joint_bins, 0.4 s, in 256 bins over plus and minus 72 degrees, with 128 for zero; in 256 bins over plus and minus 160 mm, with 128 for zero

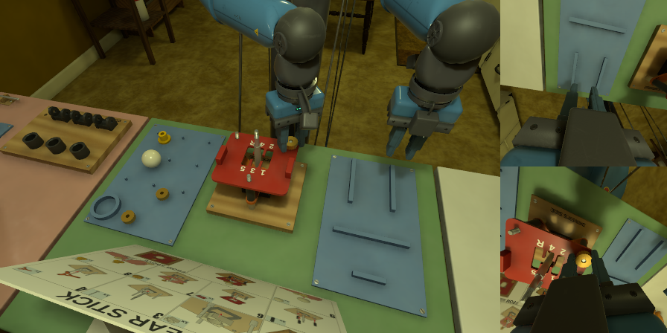R joints -49 3 91 0 -94 -166, 326 67 132, 0 0 -100, -58 82 0, 30. L joints 15 -18 115 0 -96 -15, 312 276 147, 0 0 -100, -1 -100 0, 24. Torso joints 830. Base. Camera 738 123 558, -59 -22 -77, -28 96 -6

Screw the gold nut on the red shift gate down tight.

128 128 128 128 128 138 53 128 128 128 128 128 128 64 128 128 128 128
